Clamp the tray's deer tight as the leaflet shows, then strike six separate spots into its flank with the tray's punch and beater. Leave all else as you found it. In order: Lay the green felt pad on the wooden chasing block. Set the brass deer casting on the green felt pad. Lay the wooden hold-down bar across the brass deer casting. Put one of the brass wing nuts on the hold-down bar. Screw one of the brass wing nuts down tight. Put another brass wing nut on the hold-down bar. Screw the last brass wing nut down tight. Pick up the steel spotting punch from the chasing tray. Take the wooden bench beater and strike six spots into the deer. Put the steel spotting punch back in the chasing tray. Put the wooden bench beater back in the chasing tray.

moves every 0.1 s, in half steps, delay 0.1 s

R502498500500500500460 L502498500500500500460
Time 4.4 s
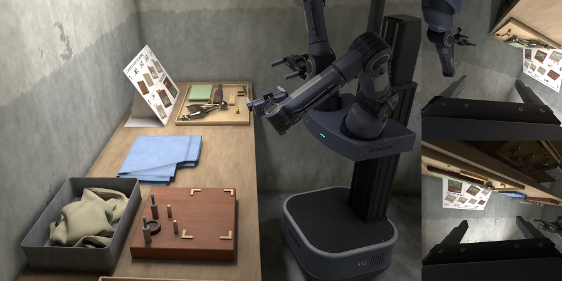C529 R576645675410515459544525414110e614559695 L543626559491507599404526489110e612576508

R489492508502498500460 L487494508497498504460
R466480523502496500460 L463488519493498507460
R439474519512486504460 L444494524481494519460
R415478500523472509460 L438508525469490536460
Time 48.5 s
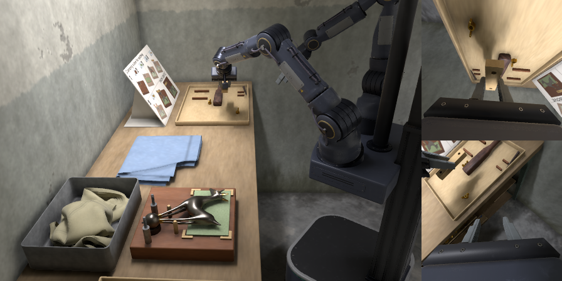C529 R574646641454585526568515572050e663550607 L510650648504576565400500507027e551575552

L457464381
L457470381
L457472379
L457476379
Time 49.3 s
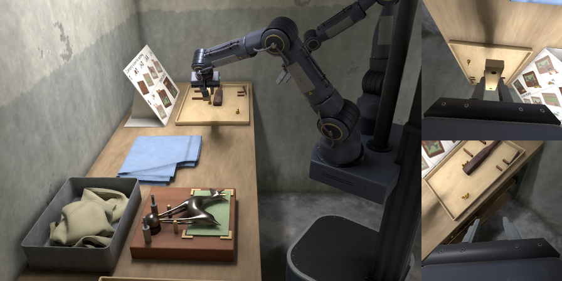C529 R574646641454585526568514572050e663550607 L490638596504576565400500507027e551566521

L457488381
L455490376
L457492381
L455496378
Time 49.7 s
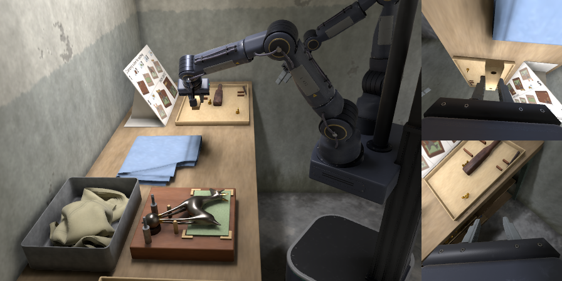C529 R574646641454585526568514572050e663550607 L480636570504576565400500507027e549567513

L459500381
L458506385
L462512398
L473522419
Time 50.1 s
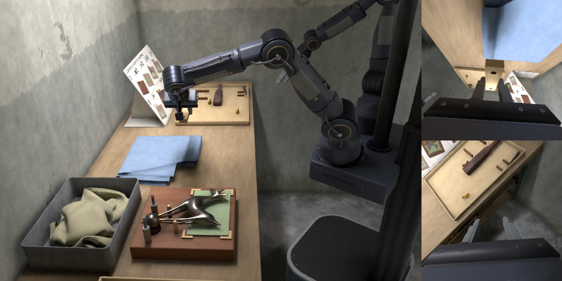C529 R574646640454585526568514572050e663550607 L471638546505576565400500507027e544572507

L483524447
L493516477
hold
hold
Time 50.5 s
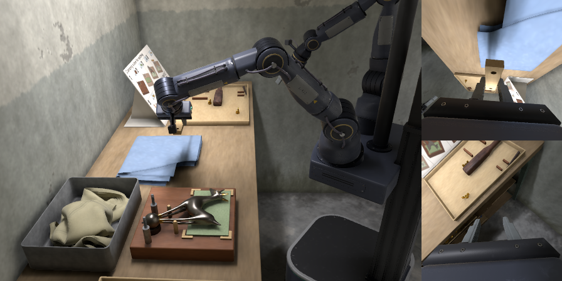C529 R574646641454585526568514572050e663550607 L468642539505576565400500507027e541576505

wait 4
L504496503
hold
hold
L502498500
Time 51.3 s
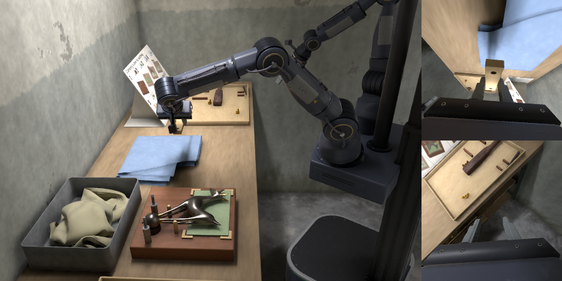C529 R574646640454585526568514572050e663550607 L468642539505576564400500507027e541575505

hold
B499502500
B495507500
B489515499
B483523499
B477530500
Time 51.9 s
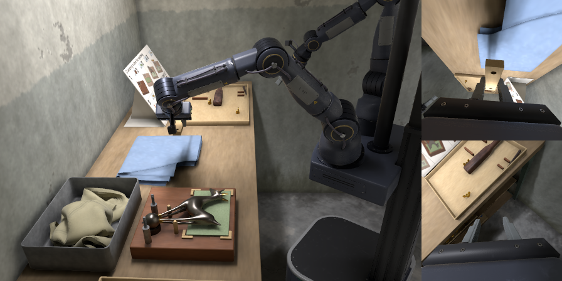C529 R574646636454585526568515572050e662550600 L468642534505576564400500507027e540575498

B473536500
B468543499
B465547499
B461552499
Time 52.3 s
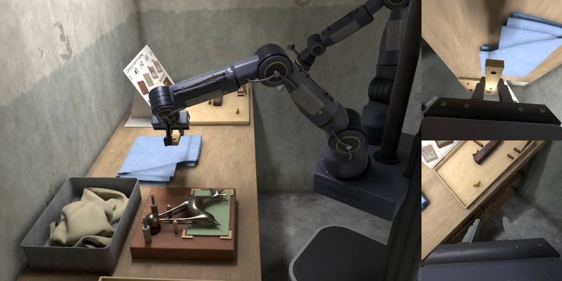C529 R573646611454585526568515572050e661550577 L466642510505576564400500507027e539575476

B461553499
B459555499
B459556499
B459556499
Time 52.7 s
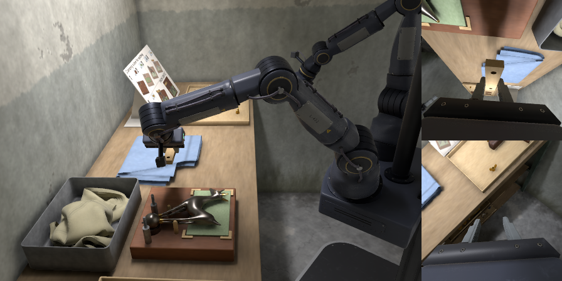C529 R571646586454585526568515572050e659550548 L464642485505576564400500508027e537576447

B462551500
B463549500
B467544499
B470540499
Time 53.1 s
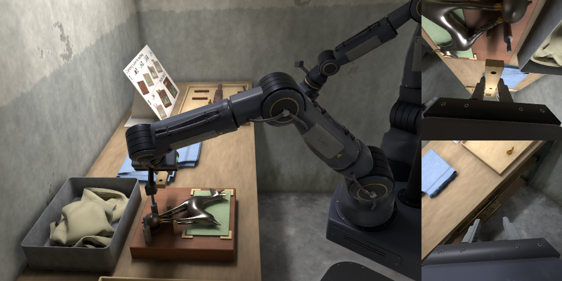C529 R569646556454585526568514572050e657550521 L462642455505576564400500508027e535575420

B476532500
B481526500
B487518500
B493510500
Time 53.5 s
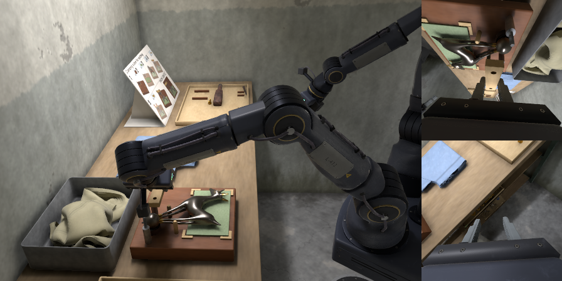C529 R568646541454585526568514572050e656550507 L461642440505576565400500508027e534575406

hold
hold
hold
hold
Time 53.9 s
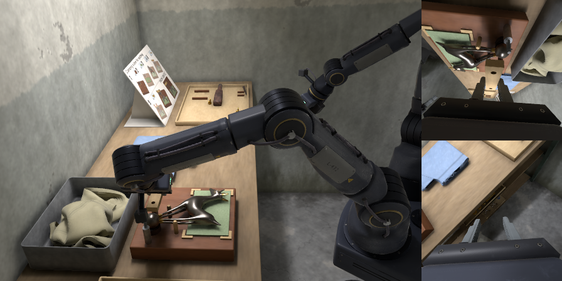C529 R568646541454585526568515572050e656550506 L461642440505576564400500508027e534575405

hold
hold
hold
L501494490
L501492482
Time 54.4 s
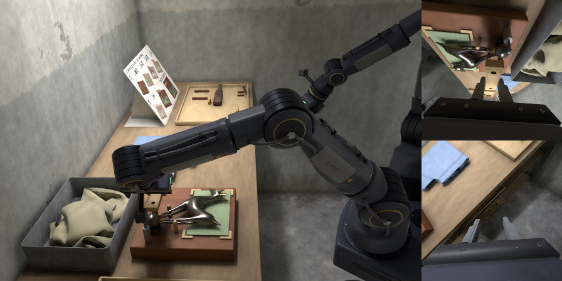C529 R568646540454585526568514572050e656550506 L461642440505576564400500508027e534576405

L500510484
L499530492
L501526496
hold
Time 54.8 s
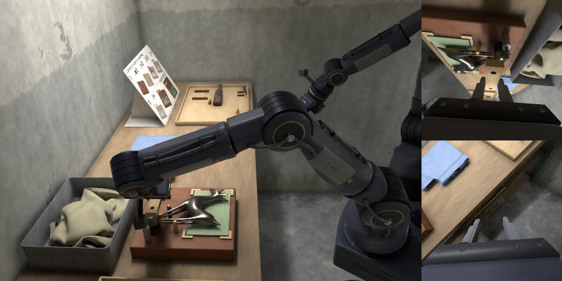C529 R568646540454585526568514572050e656550506 L460645437505576564400500508027e532577404

hold
hold
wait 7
L502498498
hold
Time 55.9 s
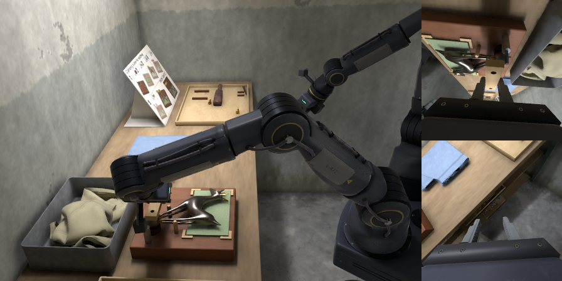C529 R568646540454585526568514572050e656550506 L460646436505576564400500508027e532577404

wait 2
L502498502
L496498501
L492500503
L492500503
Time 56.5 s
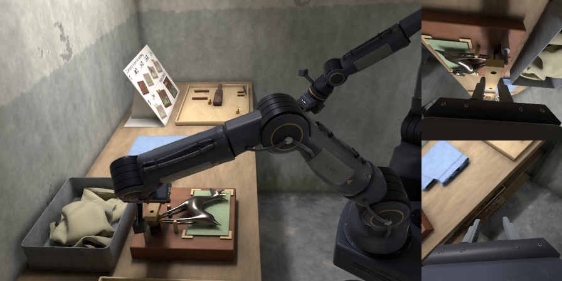C529 R568646540454585526568514572050e656550506 L460646436505576564400500508027e531578405

L492498503
L492498503
L492500503
L492500503
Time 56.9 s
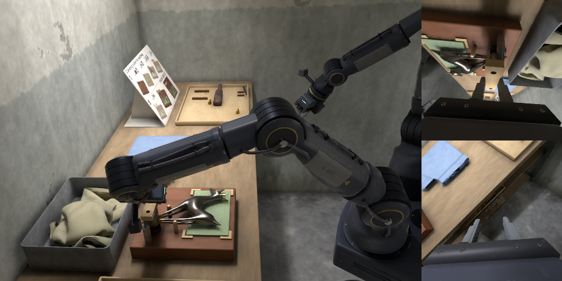C529 R568646540454585526568514572050e656550506 L457646437505576564400500508027e529580405

L490498503
L492500503500498500500
L493500503
hold
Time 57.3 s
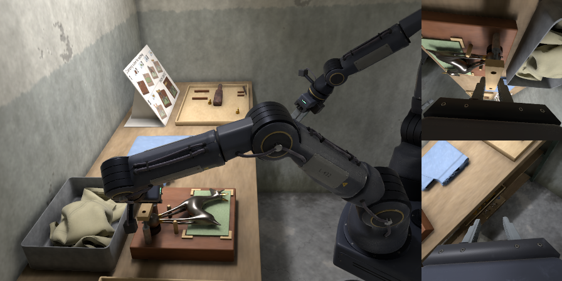C529 R568646540454585526568514572050e656550506 L455647437505576564400500507027e528582406

L502500500
L504506501
L504510501
L502510500
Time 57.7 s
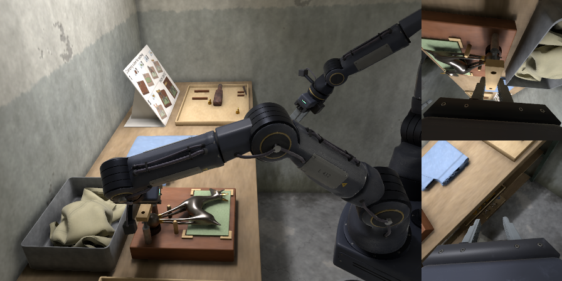C529 R568646540454585526568514572050e656550506 L454648438505576564400500507027e527583406

L502510498
L502508498
L502508498
L502510498
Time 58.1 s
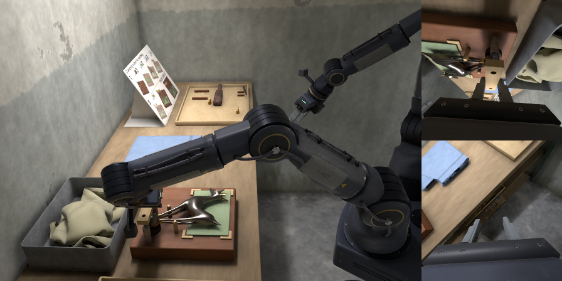C529 R568646540454585526568514572050e656550506 L454651438505576565400500507027e527584405

L502510498
L502508498
L502508498
L504510499
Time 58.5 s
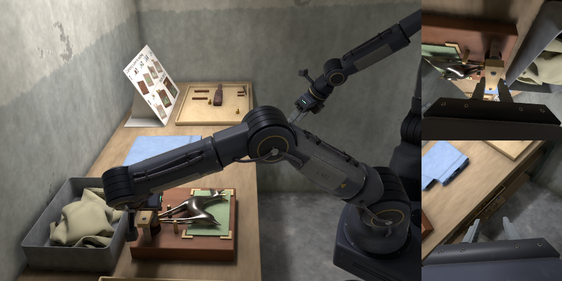C529 R568646540454585526568514572050e656550506 L454653438505576565400500507027e526584405

L502510498
L502510498
L502508498
L504510499
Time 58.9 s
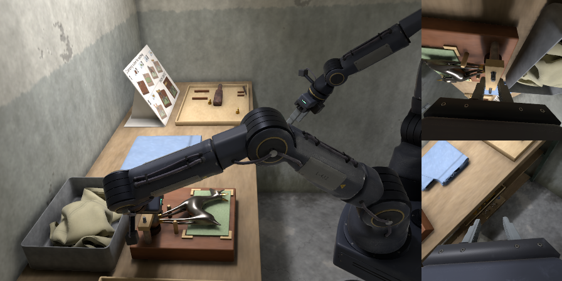C529 R568646540454585526568514572050e656550506 L454656438505576565400500507027e526585405

L502510498
L502498500
L502498498
hold
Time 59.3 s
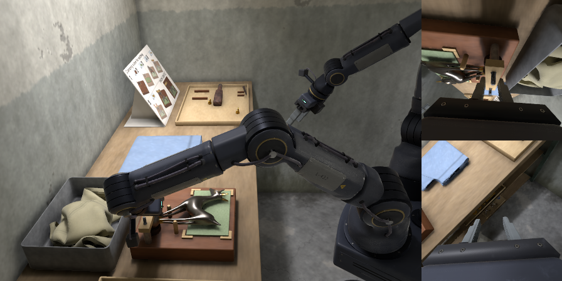C529 R568646540454585526568514572050e656550506 L454656438505576565400500507027e525585405

hold
hold
hold
L502498498500500500515
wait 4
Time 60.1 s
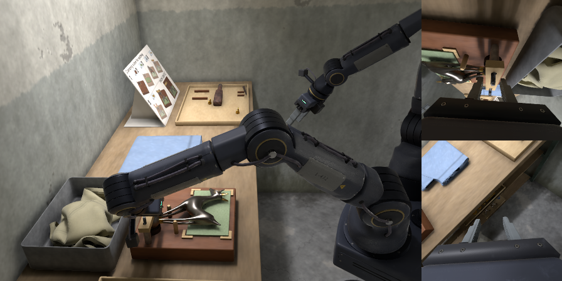C529 R568646540454585526568514572050e656550506 L454657437505576565400500507042e525586405

hold
hold
L503480494
L502452486
L512442498499502504500
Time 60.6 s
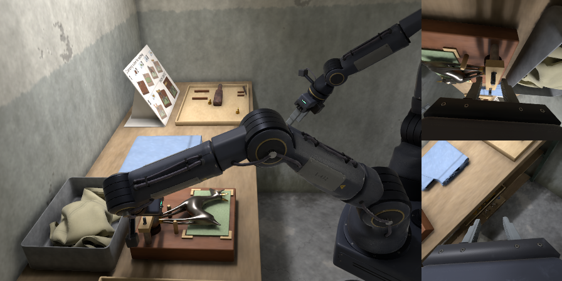C529 R568646540454585526568514572050e656550506 L454654436505576565400500507042e526584405

L528452528499504508489
L538468558495512523500
L544480573490522541500
L542488571488530553500
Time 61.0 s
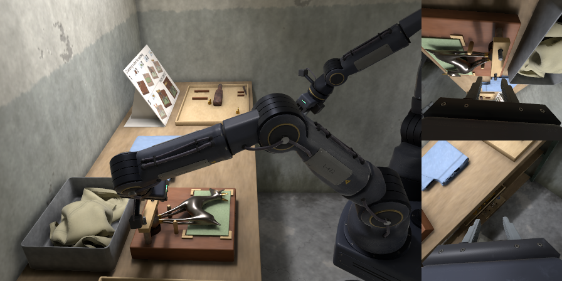C529 R568646540454585526568514572050e656550506 L460645444499578562402488514041e537572407

L536492562484532556500
L532496557480534558500
L530496555478534555500
L530498555476534553500
